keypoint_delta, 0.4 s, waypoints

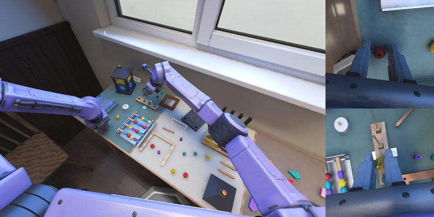R -86 512 513, -43 87 26, 53 0 85, 20. L -321 602 338, -12 99 12, 73 0 68, 33. Base. Head 7 52. Camera 625, 0 79 61, 100 0 0

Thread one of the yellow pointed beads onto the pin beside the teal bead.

R501525500510500516490500483 L500506499500500502500500502 E500500
